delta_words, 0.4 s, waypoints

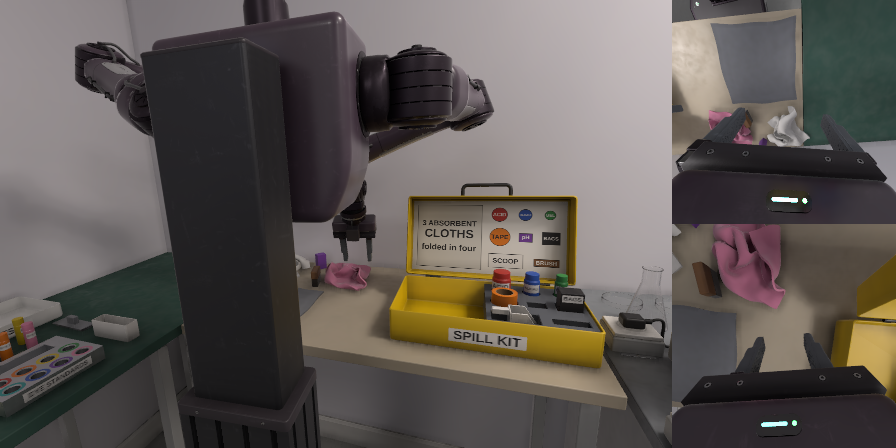R 43 309 955, 6 95 29, 98 0 -20, 56. L -298 139 1046, 0 100 0, -86 0 51, 110. Base. Camera 450, -1 22 98, 100 5 0

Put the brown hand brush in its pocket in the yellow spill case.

R left 106 down 32 away 117 tipaway 8 ccw 5 tipright 1 L right 0 B500500500
